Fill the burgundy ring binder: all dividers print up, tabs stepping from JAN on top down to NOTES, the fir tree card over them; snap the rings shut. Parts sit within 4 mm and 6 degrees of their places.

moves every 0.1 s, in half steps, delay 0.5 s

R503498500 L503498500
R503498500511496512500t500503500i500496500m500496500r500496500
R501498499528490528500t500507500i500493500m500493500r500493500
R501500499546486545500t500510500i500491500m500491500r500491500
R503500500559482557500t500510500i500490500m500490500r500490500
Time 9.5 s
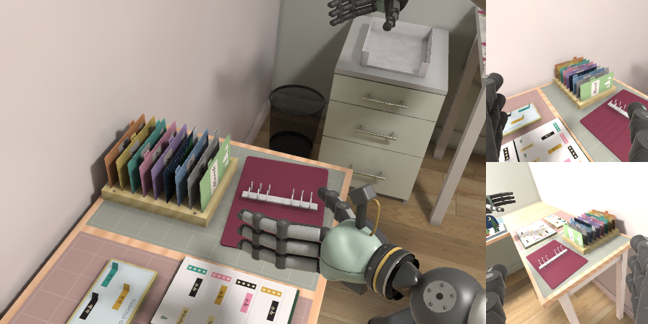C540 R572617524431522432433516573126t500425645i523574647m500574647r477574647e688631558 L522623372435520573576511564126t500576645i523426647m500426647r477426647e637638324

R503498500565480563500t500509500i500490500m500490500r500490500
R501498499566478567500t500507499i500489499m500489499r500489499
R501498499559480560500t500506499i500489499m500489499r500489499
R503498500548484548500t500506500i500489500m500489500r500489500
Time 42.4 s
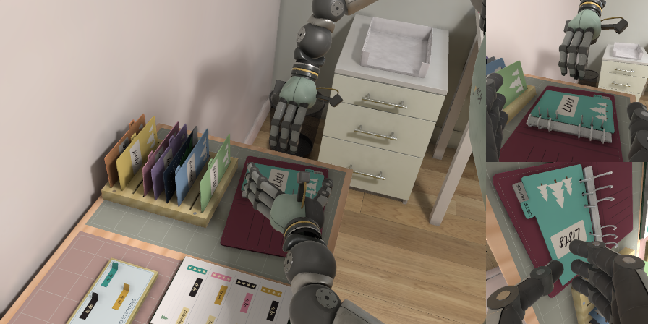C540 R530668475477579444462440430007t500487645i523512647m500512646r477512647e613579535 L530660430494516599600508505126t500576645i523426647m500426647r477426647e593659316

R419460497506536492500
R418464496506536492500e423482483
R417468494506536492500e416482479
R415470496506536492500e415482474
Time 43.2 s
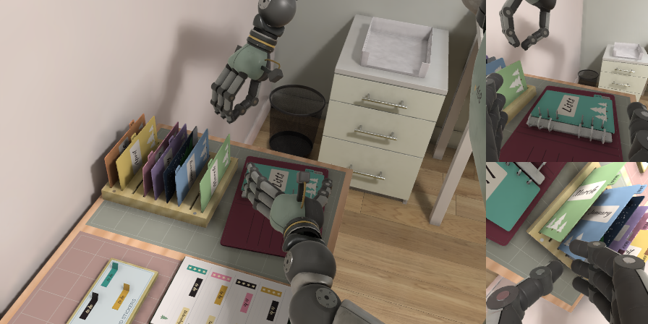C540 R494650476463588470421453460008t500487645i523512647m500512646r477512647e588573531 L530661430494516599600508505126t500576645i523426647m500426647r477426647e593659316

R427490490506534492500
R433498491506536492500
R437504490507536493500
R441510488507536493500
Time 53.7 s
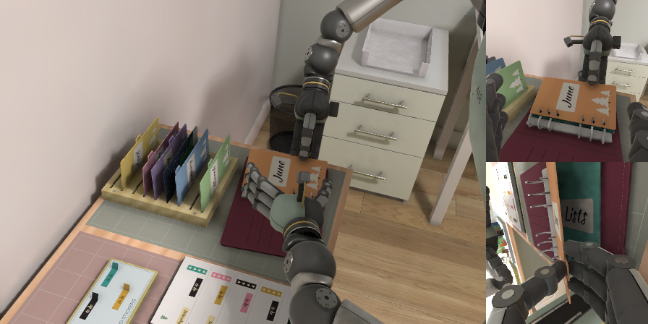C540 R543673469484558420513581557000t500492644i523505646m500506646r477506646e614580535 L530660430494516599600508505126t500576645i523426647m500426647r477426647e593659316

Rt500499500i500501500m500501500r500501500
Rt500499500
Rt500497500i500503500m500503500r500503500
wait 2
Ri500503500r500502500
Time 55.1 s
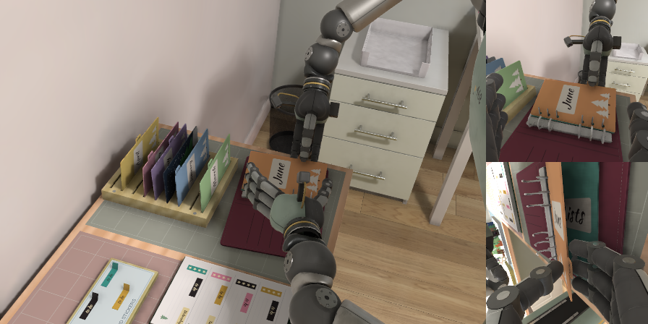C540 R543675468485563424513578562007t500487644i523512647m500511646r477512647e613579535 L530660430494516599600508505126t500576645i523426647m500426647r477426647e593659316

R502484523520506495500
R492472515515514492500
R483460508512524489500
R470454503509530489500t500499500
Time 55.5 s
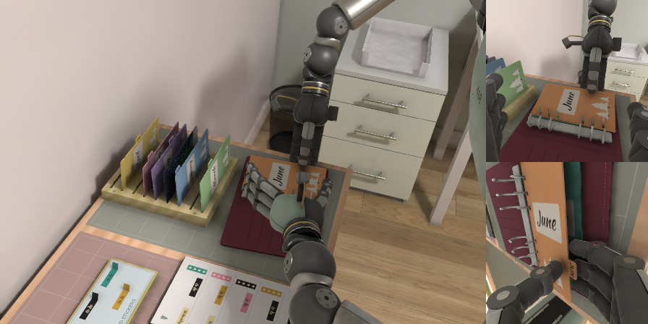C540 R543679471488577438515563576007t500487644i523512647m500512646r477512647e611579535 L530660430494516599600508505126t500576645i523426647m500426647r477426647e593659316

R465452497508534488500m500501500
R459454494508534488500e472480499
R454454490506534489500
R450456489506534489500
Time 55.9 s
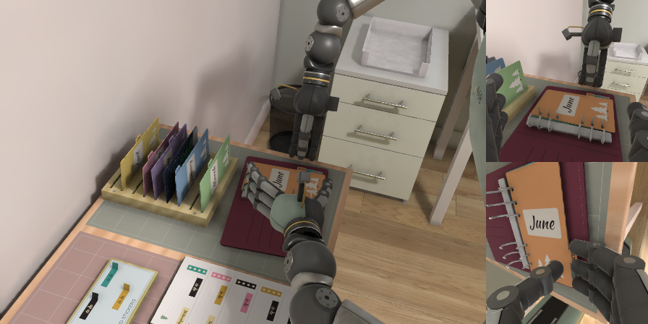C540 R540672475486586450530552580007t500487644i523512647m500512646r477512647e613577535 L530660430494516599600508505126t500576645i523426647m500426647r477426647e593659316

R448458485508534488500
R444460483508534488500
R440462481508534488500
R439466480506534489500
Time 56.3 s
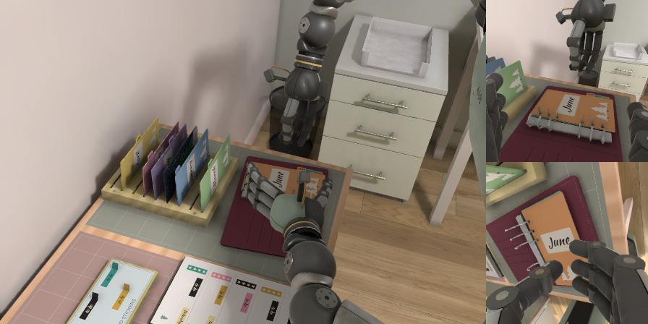C540 R530662475482589459554544572008t500486644i523512647m500512646r477512647e608573535 L530660430494516599600508505126t500576645i523426647m500426647r477426647e593660316

R437470478506534489500e421468472
R436472477508534488500
R437474478508534488500
R439478477508534490500
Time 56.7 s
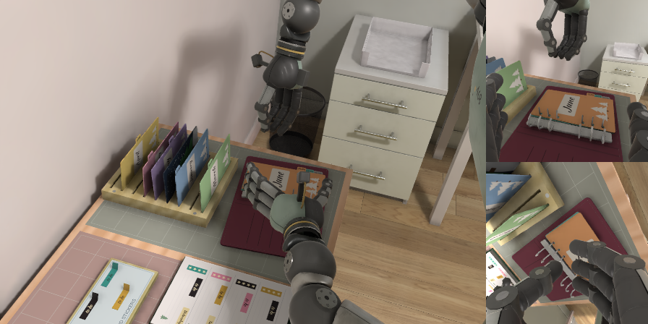C540 R518654472482593468575534557009t500486644i523512647m500512646r477512647e594568532 L530660430494516599600508505126t500576645i523426647m500426647r477426647e593660316

R439482477508534490500
R439488477508534488500
R439492477508536488500
R443498476508534490500
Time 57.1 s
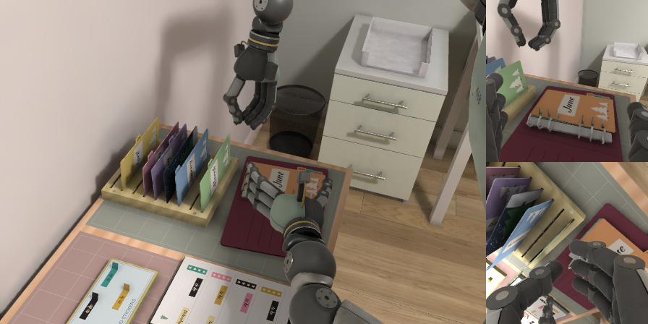C540 R503649468484596478590524537009t500486644i523512647m500512646r477512647e576562525 L530660430494516599600508505126t500576645i523426647m500426647r477426647e593660316

R447500477508534490500
R452506479508534488500e436492429
R453512481508534488500e438484419
R457518482509534489500e446498425
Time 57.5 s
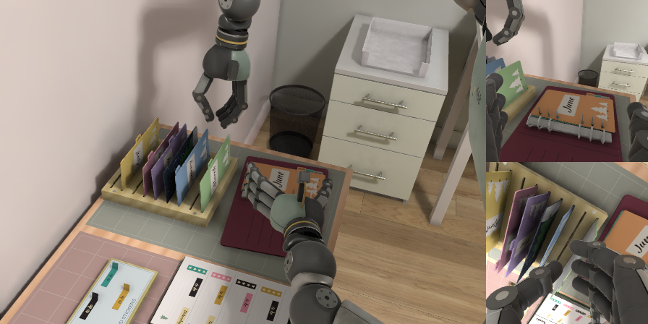C540 R489647463488598487598514513009t500486644i523512647m500512646r477512647e560559514 L530660430494516599600508505126t500576645i523426647m500426647r477426647e593660316

R465520485508532490500e453516432
R474520489506526492500e462514440
R483516493503518495500e475506455
R495508497503510497500
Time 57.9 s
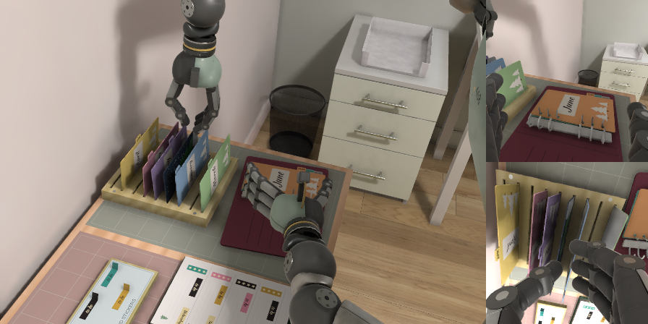C540 R480649460494600494599505491009t500486644i523512647m500512646r477512647e546556498 L530660430494516599600508505126t500576645i523426647m500426647r477426647e594660316

hold
hold
hold
R500510500
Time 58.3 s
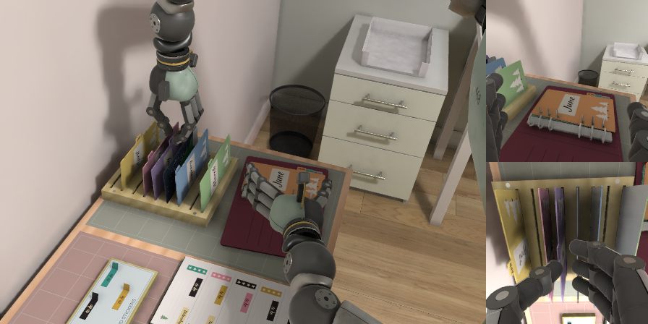C540 R473654457501600499595499470009t500486644i523512647m500512646r477512647e538559486 L530660430494516599600508505126t500576645i523426647m500426647r477426647e594660316

R497522500
R497528500
R499524501
R501518501
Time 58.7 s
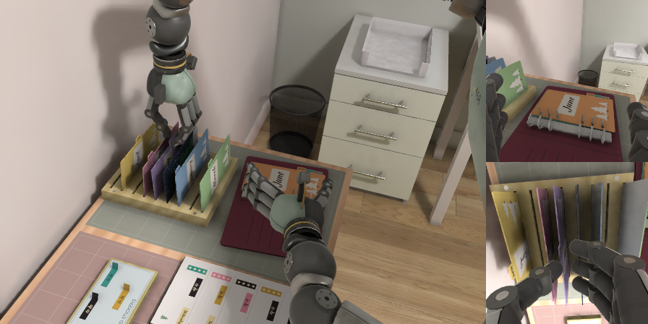C540 R473654457501600500595499470009t500486644i523512647m500512646r477512647e537559485 L530660430494516599600508505126t500576645i523426647m500426647r477426647e594660316

R500512500
hold
hold
R503498500500500500500
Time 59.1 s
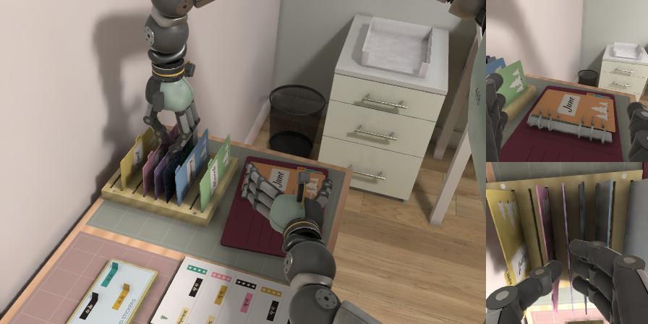C540 R472660458501600500595499470009t500486644i523512647m500512646r477512647e536562484 L530660430494516599600508505126t500576645i523426647m500426647r477426647e594660316

hold
hold
hold
Rt500502500i500496500m500497500r500496500
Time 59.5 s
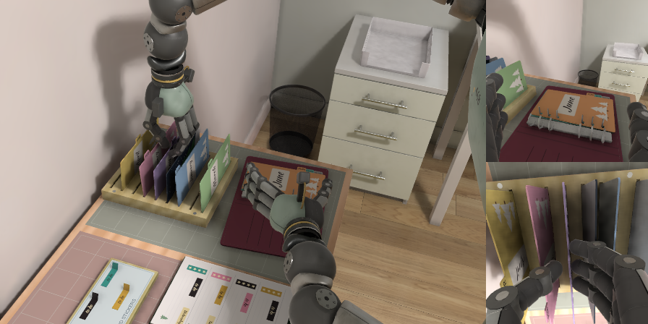C540 R472661458501600500595499470009t500486644i523512647m500512646r477512647e536563484 L530660430494516599600508505126t500576645i523426647m500426647r477426647e594660316

Rt500504500i500495500m500496500r500495500
Ri500495500m500496500r500495500
Rt500504501i500495500m500495500r500495500
Rt500504500m500495500
Rt500501500i500499500m500501500r500499500
Rt500506497i500496498m500499499r500497498
Rt500512494i500493497m500496498r500494497
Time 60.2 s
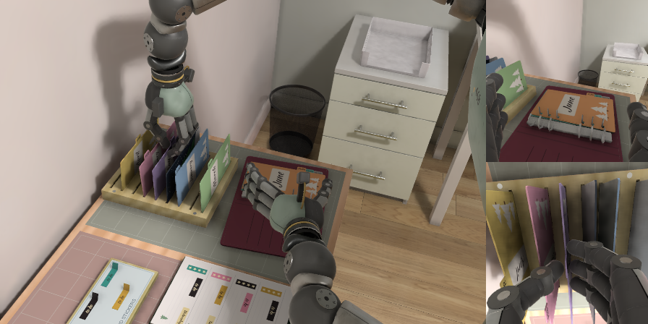C540 R472661458501600500595499470002t500489645i523507647m500509646r477507647e536563484 L530660430494516599600508505126t500576645i523426647m500426647r477426647e594660316

Rt500515492i500491496m500493497r500492496
R501498499
R501488499t500514493i500491496m500493497r500491496
R501474499
R501448499
R503418500e507446493
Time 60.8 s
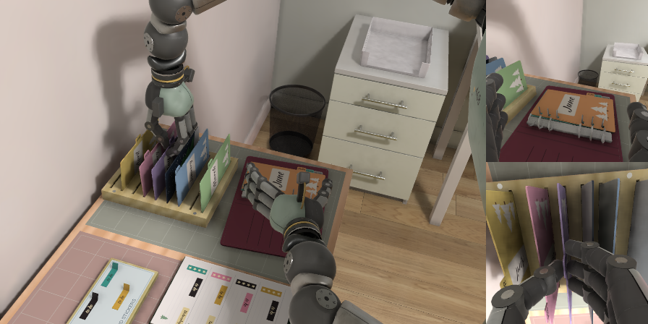C540 R472661458501600500595499470000t500491644i523506647m500506646r477506646e536563484 L530660430494516599600508505126t500576645i523426647m500426647r477426647e594660316

R503400500e511430488
R503398497e512428481
R504426496e510446481
R501464499e504474486
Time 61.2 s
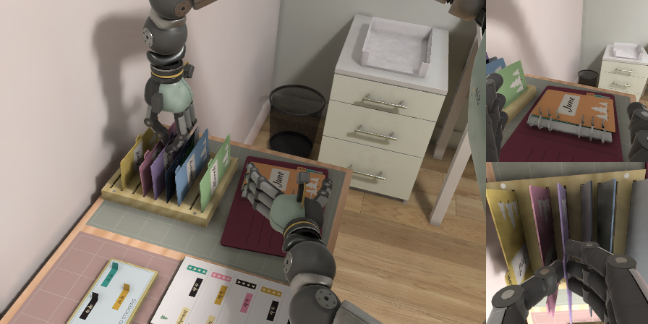C540 R472655458501600500595499470000t500491644i523506647m500506646r477505646e537560484 L530660430494516599600508505126t500576645i523426647m500426647r477426647e594660316

hold
R501500501
hold
hold
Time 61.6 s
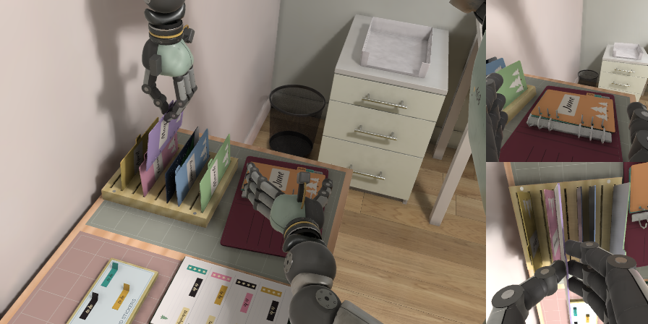C540 R472636457500600500595500470000t500492644i523506647m500506646r477505646e540545482 L530660430494516599600508505126t500576645i523426647m500426647r477426647e594660316

R511486498495506497500
R520476498488514492500
R527470500482520489500e512492519
R535470503478522488500e517490528
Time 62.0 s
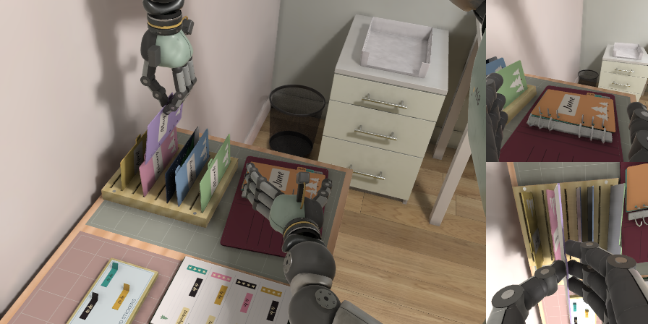C540 R472635458501600500595499470000t500492644i523506647m500506646r477505646e540544481 L529660430494516599600508505126t500576645i523426647m500426647r477426647e593660316

R542476505477524486500e523494538
R546482507477524486500e527498545
R549490507477524486500e531506553
R552498510477524486500e534518558
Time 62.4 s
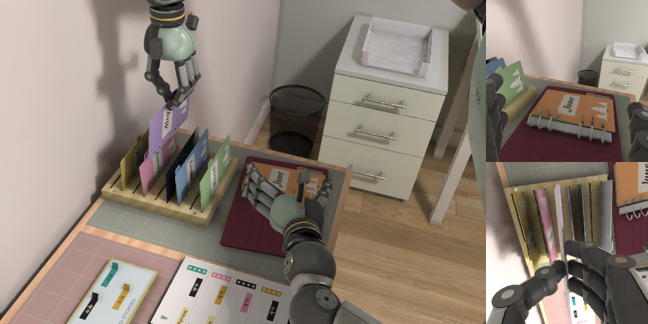C540 R475631457505600492592492462000t500492644i523506647m500506646r477505646e542543484 L530660430494516599600508505126t500576645i523426647m500426647r477426647e594659316

R556506511477524486500e539528564
R557512513477524486500e545536567
R560516516475524485500e550542568
R560520516477524486500
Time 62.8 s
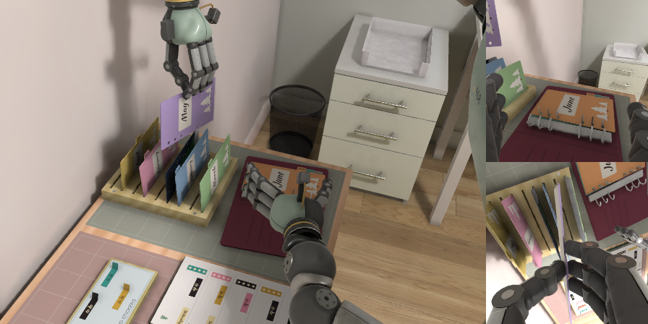C540 R485627458512596473582475448000t500492644i523506647m500506646r477505646e549542495 L530660430494516599600508505126t500576645i523426647m500426647r477426647e594659316

R561528517477526486500
R560530516477524486500
R562534515477524486500
R559538514477524486500
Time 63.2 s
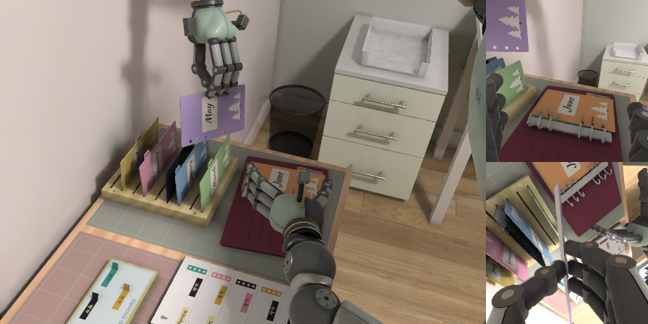C540 R499630461515586452566455440000t500492644i523506647m500506646r477505646e559549511 L530660430494516599600508505126t500576645i523426647m500426647r477426647e594660316

R557540516477524486500
R556542514477524486500i500490496r500492497
R555544513477524486500
R552546513478524488500
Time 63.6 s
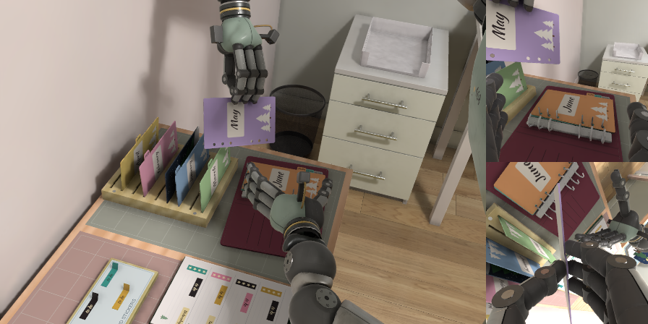C540 R510636464513576437551440438000t500492644i523506647m500506646r477505646e574561524 L530660430494516599600508505126t500576645i523426647m500426647r477426647e593660316

R546546512478526488500
R542546511477526486500
R536546508477524486500
R532546506477524486500
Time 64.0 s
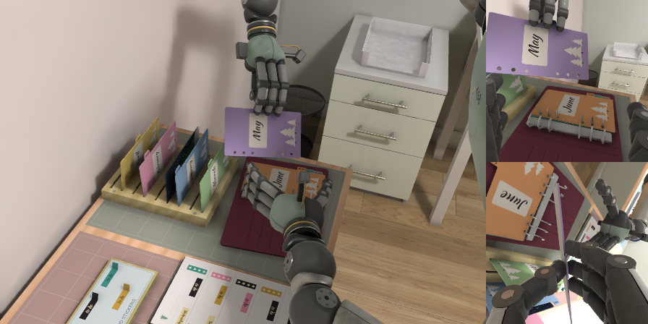C540 R522645467508562422532425443000t500491644i523505647m500506646r477506647e590572531 L530660430494516599600508505126t500576645i523426647m500426647r477426647e593660316

R525542501478524488500
R521542500479524486500
R516536499482522489500
R510526499485518492500
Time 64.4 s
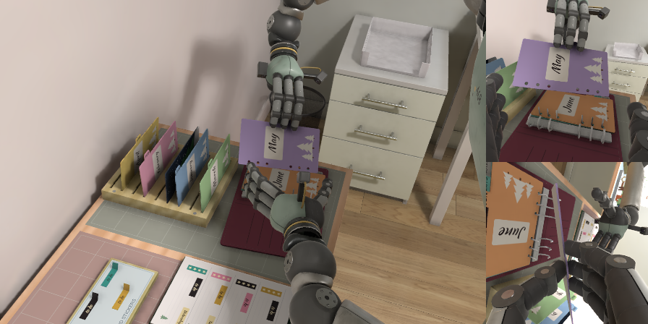C540 R532657470496546411511412454000t500491644i523505647m500506646r477506647e603580534 L530660430494516599600508505126t500576645i523426647m500426647r477426647e593660316

R504512499490510495500
hold
hold
hold
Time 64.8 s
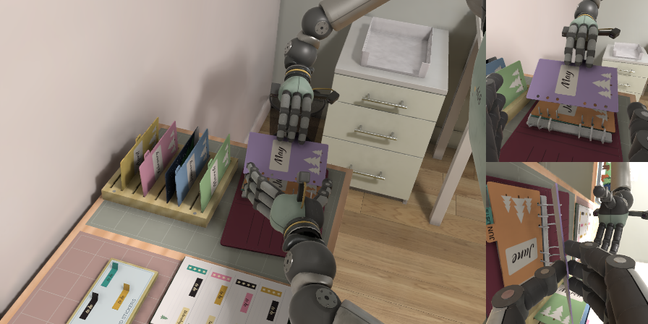C540 R535665470485533407496406467000t500491644i523505647m500506646r477506647e609585534 L530660430494516599600508505126t500576645i523426647m500426647r477426647e593660316

hold
R500498497
hold
hold
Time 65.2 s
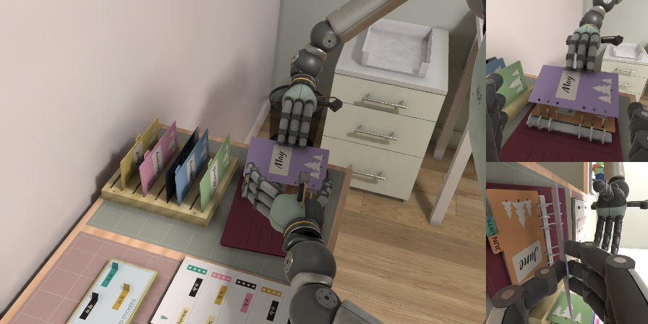C540 R535666470482530406494405470000t500491644i523505647m500506646r477506647e610586534 L530660430494516599600508505126t500576645i523426647m500426647r477426647e593660316

hold
R502506496501500499500m500494498r500491496
R500512494500502497500
R500516494
R502514496499500499500
R503516497
R501516499
R501514499
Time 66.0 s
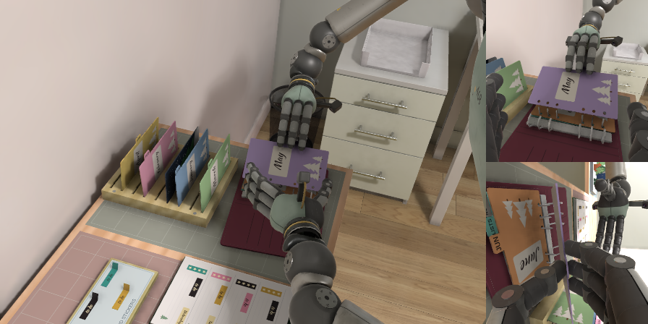C540 R535668470482531406493405470000t500491644i523505647m500506646r477506647e609587534 L530660430494516599600508505126t500576645i523426647m500426647r477426647e593660316

R501512499
R501508499
hold
hold
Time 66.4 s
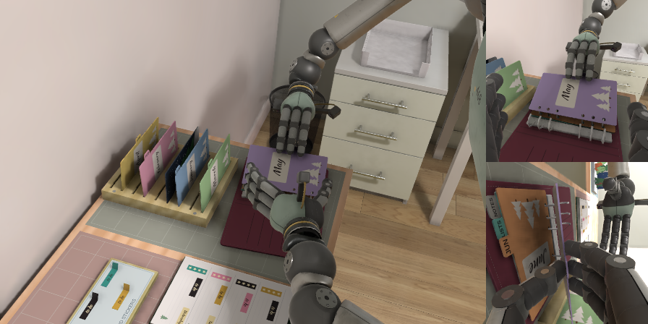C540 R535672470483530406492405471000t500491644i523505647m500506646r477506647e607589533 L530660430494516599600508505126t500576645i523426647m500426647r477426647e593660316

hold
Rt500507497i500495498m500497499r500495498
Rt500499500i500499500m500499500r500499500
Ri500501500m500501500r500501500
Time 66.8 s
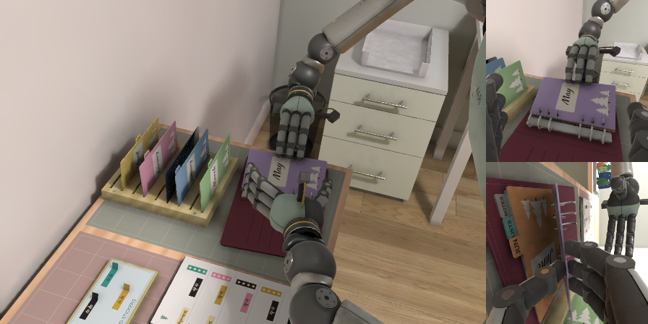C540 R535674470483530406492405471000t500491644i523505647m500506646r477506647e606590533 L530660430494516599600508505126t500576645i523426647m500426647r477426647e593660316

hold
Rt500500499i500501500m500501500r500501500
Rt500499500i500501500m500502500r500502500
Rt500497500i500504500m500504500r500504500
Rt500496500
Rt500498500i500502500r500502500
hold
R502500496504500499500
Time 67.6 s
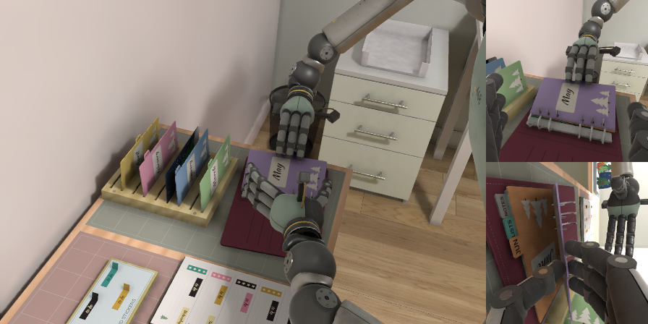C540 R535674470483530406492405471000t500489644i523507647m500507647r477507647e606590533 L530660430494516599600508505126t500576645i523426647m500426647r477426647e593660316

R502502496511500498500
R500506497521500500500
R500512497531498499500
R503514497534498496500
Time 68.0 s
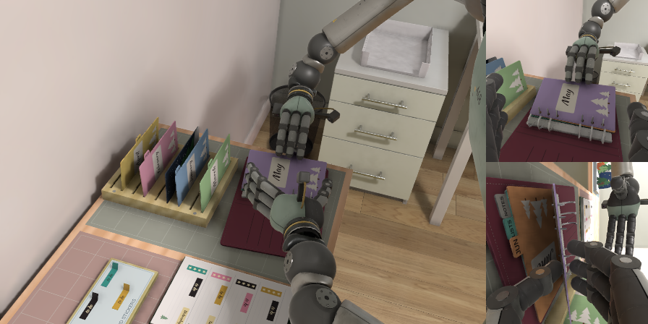C540 R535674470483530406492405471007t500486644i523510647m500511647r477511647e606590533 L530660430494516599600508505126t500576645i523426647m500426647r477426647e593660316

R503514500536498495500
R504510510530500495500
R505502520526500496500
R506496524526498496500
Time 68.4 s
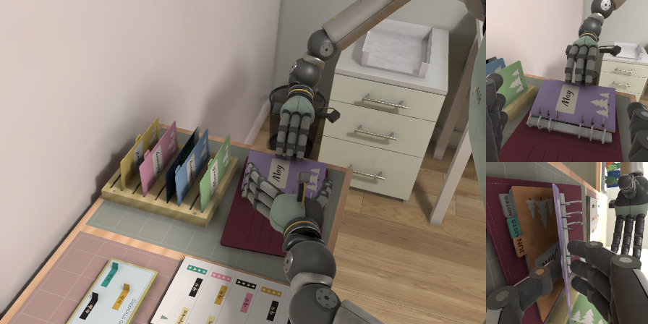C540 R535675470483541410491409460007t500486644i523510647m500511647r477511647e607587533 L530660430494516599600508505126t500576645i523426647m500426647r477426647e593660316

R503488521529498496500e500480503
R495470515526492499500e493476501
R482450510524482503500i500503500r500502500
R469438504521474505500i500503499m500501500
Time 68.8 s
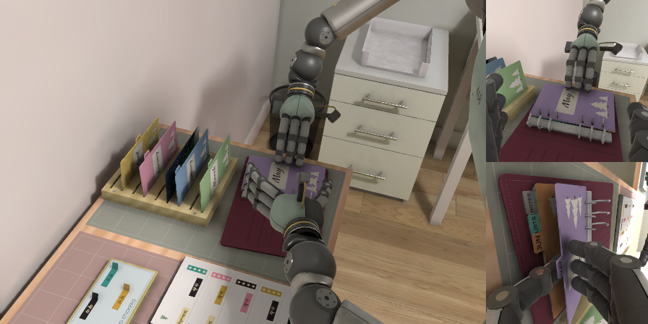C540 R536679472486563424488423438007t500486644i523510647m500511647r477511647e608584534 L530660430494516599600508505126t500576645i523426647m500426647r477426647e593660316

R459434496518470508500
R449438492516468509500
R441442488516468509500
R436448485515468508500
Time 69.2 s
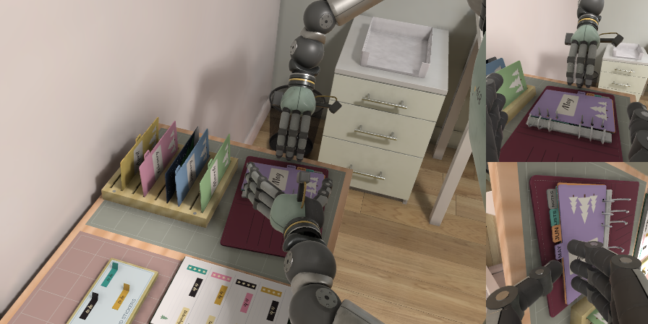C540 R534673477491577437492436423007t500486644i523510647m500511647r477511647e607580534 L530660430494516599600508505126t500576645i523426647m500426647r477426647e593659316

R432456481515468508500
R426462478516468509500e404464462
R420466477516468509500e402462454
R419472476516468509500e402462442
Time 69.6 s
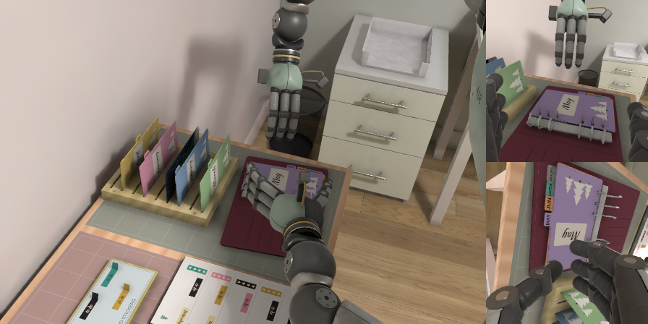C540 R525662477498584445513446417008t500486644i523512646m500512647r477512647e594575532 L530660430494516599600508505126t500576645i523426647m500426647r477426647e593660316

R418478474516468509500
R418482474518470511500
R421488475515470511500e419468422
R422492476515468511500e423462411
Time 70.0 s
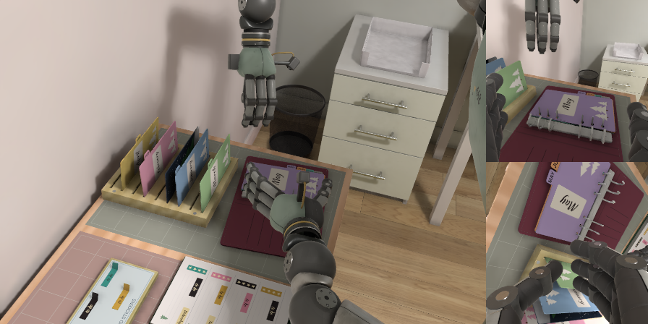C540 R507652473505590457539459418008t500486644i523513646m500512647r477513647e573568524 L530660430494516599600508505126t500576645i523426647m500426647r477426647e593660316

R423494478518470511500
R426498478518470511500
R430504479516468509500
R436508482515468511500
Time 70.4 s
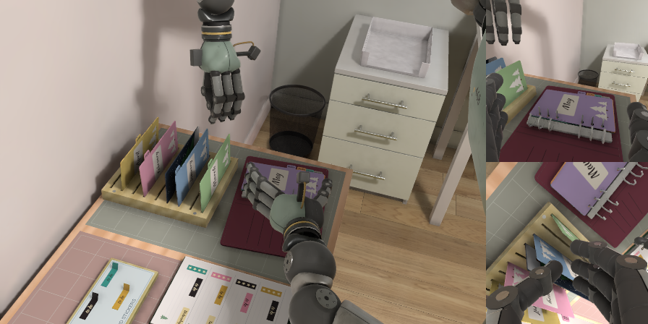C540 R488649468507595469561472426008t500486644i523513646m500512647r477513647e554560509 L530660430494516599600508505126t500576645i523426647m500426647r477426647e594659316

R441512486515470511500
R449514492518470511500
R458516492516468512500
R466514495515472511500
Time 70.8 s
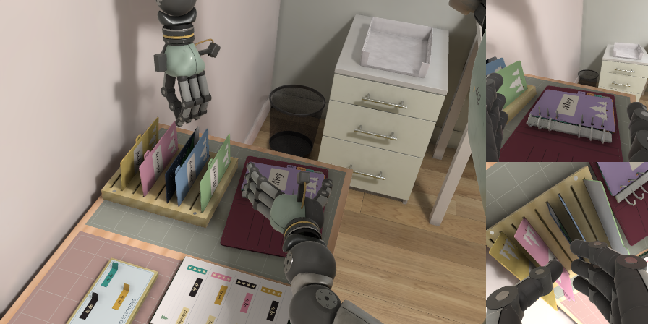C540 R471649464506598483579485440008t500486644i523513646m500512647r477513647e539557488 L530660430494516599600508505126t500576645i523426647m500426647r477426647e594660316

R477512499511480506500
R489508499507486505500e492518483
hold
hold
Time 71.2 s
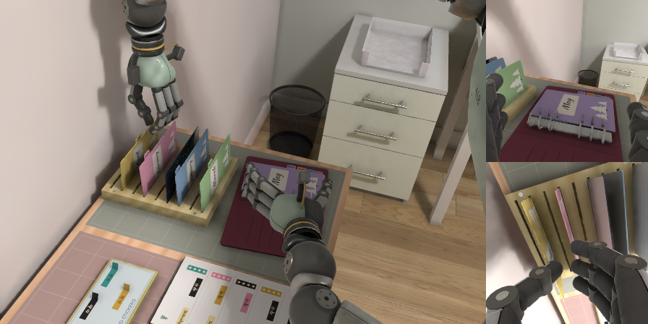C540 R460651462502600494590496457008t500486644i523513646m500512647r477513647e532559472 L530660430494516599600508505126t500576645i523426647m500426647r477426647e594660316

hold
hold
hold
hold
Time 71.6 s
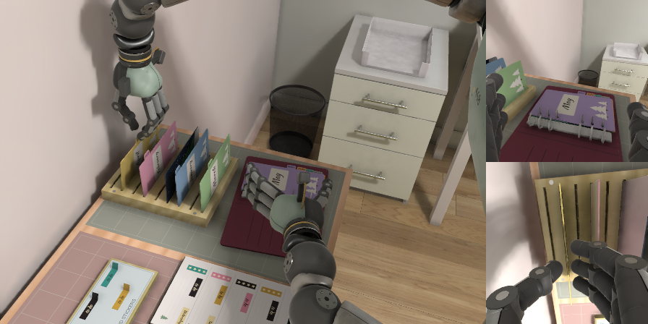C540 R455654462498600501596503471008t500486644i523513646m500512647r477513647e531561468 L530660430494516599600508505126t500576645i523426647m500426647r477426647e594660316

R504498502
R507498502
hold
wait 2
R503512500
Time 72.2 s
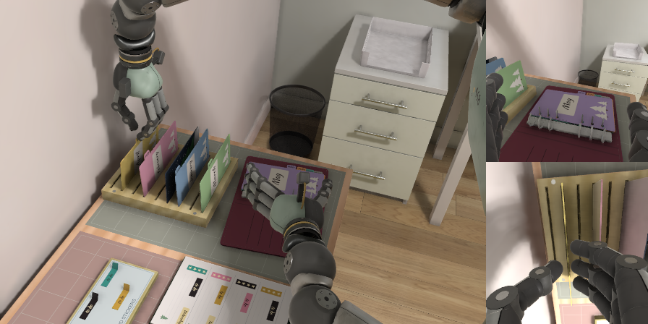C540 R456654462498600501595503470008t500486644i523513646m500512647r477513647e531561468 L530660430494516599600508505126t500576645i523426647m500426647r477426647e594660316

R501526501
R501530501
R499526501
R496518501e494534478
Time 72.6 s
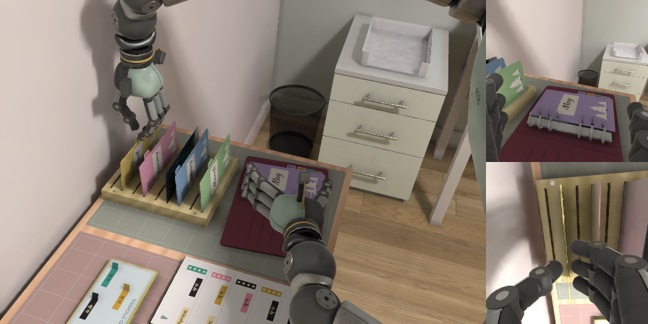C540 R456654463498600501595503470008t500486644i523513646m500512647r477513647e531561468 L530660430494516599600508505126t500576645i523426647m500426647r477426647e594660316

R497512500
hold
hold
hold
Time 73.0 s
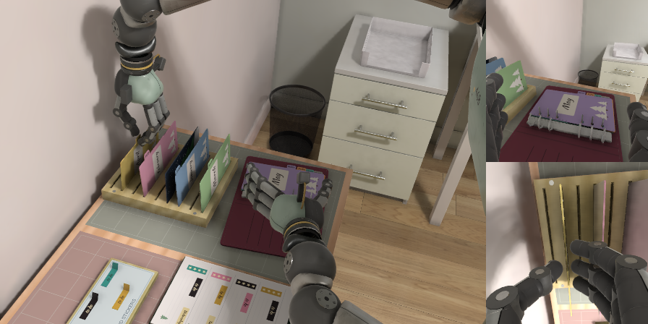C540 R456659463498600501595502470008t500486644i523513646m500512647r477513647e530565467 L530660430494516599600508505126t500576645i523426647m500426647r477426647e594660316

R503498500
Ri500499500m500498500r500497499
Rt500504500i500496500m500495500r500494499
hold
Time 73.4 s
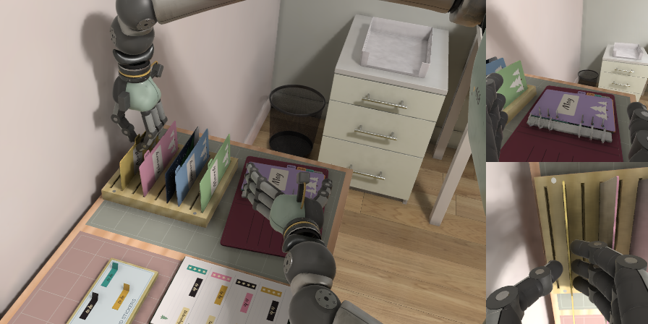C540 R454662463498600501595503470008t500486644i523513646m500512647r477513647e529569465 L530660430494516599600508505126t500576645i523426647m500426647r477426647e594659316

Rt500504500i500496500m500495500r500495500
Rt500504500i500495500m500496500r500496500
Rt500499500
Rt500502499i500500499m500498499r500499499
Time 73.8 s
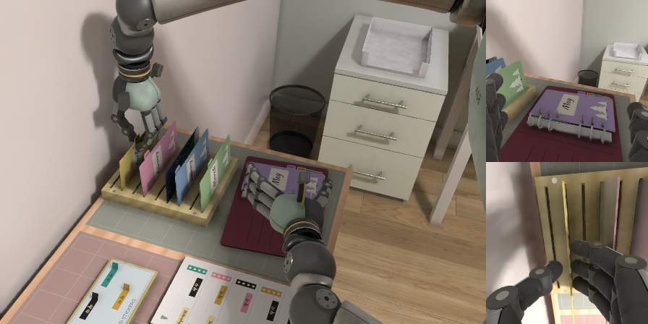C540 R454662463498600501595503470006t500487644i523512646m500510647r477510647e529569465 L530660430494516599600508505126t500576645i523426647m500426647r477426647e594659316

Rt500508496i500498498m500496498r500496498
Rt500515493i500495497m500493497r500494497
Rt500515493i500494498m500493497r500493497
R506494500m500492496
